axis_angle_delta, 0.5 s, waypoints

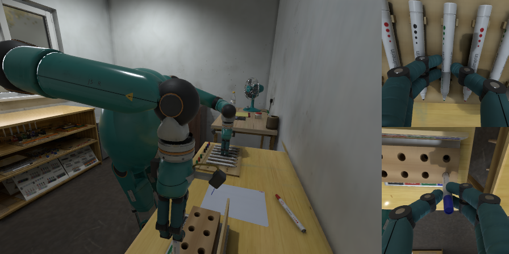R 395 -530 155, 0 -2 -100, 9 -100 2, 3, tips 0 -11 146, 12 9 147, -12 10 148. L 409 109 26, -1 0 -100, 0 100 0, 12, tips 0 16 146, 12 -13 147, -12 -13 147. Base. Camera 501 -767 428, -30 91 -28, 95 32 1

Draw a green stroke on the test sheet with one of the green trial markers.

right position: 0.1 0.1 -1.5; rotation: -0.86 -0.51 0.08 0.4; gripper: 0.2; thumb: 0.0 -0.1 -0.1; index: 0.0 0.3 0.0; middle: 0.0 0.0 -0.2
left position: 0.0 0.1 -0.3; rotation: 0.67 0.63 0.39 0.3; gripper: 0.0; thumb: 0.0 -2.4 -1.2; index: 0.0 1.9 -0.9; middle: 0.0 1.9 -0.9
base: 0.0 0.0 0.0
